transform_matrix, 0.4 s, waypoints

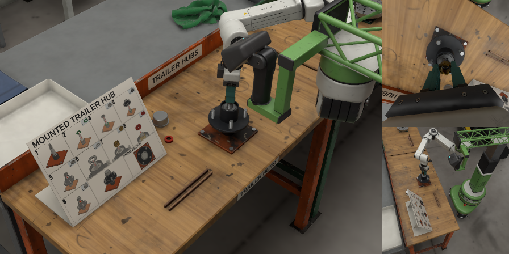R 706 -18 167, 1 0 -100, -61 79 0, 29. Base. Camera -147 1054 1280, 51 -53 -68, -72 -69 0
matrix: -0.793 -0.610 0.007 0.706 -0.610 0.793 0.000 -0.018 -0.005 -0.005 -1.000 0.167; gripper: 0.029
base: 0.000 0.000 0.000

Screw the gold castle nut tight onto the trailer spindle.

matrix: -0.803 -0.595 0.007 0.706 -0.595 0.804 0.000 -0.018 -0.005 -0.005 -1.000 0.147; gripper: 0.020
